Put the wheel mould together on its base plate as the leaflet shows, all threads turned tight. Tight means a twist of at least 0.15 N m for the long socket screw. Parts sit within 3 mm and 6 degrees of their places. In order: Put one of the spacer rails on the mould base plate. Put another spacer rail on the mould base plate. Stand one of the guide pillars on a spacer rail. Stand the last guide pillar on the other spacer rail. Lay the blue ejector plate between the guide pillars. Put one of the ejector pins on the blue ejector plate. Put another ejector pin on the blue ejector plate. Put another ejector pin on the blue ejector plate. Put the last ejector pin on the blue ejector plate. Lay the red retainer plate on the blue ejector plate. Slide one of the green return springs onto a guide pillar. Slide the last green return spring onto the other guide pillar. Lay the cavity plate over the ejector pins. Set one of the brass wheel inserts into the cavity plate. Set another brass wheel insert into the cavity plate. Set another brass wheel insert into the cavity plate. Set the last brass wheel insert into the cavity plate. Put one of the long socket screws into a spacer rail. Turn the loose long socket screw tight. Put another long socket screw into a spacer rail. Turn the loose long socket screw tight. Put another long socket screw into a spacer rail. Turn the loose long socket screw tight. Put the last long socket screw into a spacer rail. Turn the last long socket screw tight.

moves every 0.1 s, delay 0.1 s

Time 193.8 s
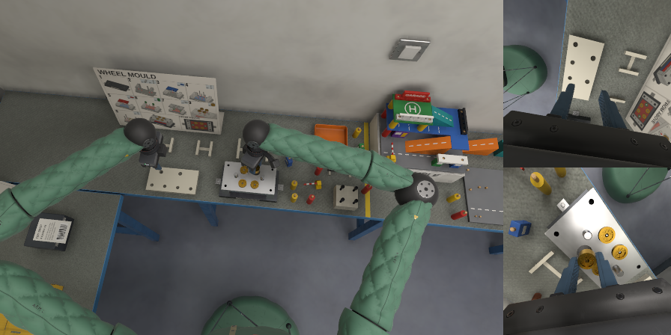C569 R501785355499599486446488416029e620738318 L419772356501600500509500600042e331702265

hold
hold
hold
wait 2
R503499499
hold
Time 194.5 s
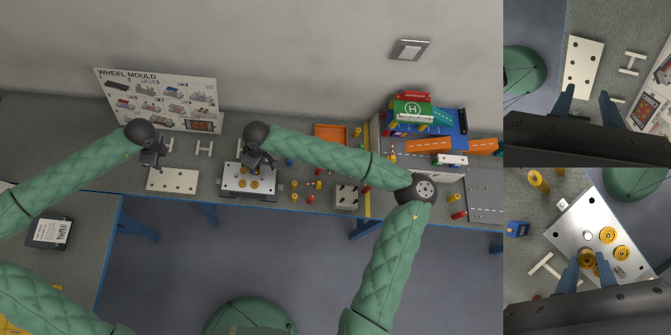C569 R501786355499599486446488417029e620739318 L419772356501600500509500600042e331702265

R503498499
hold
hold
R500501499
R500504499
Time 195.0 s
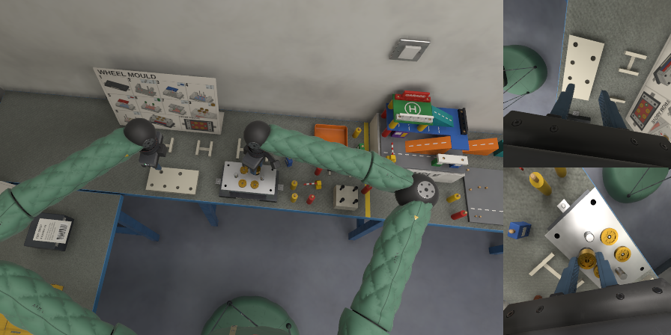C569 R502786355499599486446488417029e621739318 L419772356501600500509500600042e331702265

R500506499
R501505498500499501500
R501503498500494501500
R501501499501489502500
R500500499501484502500
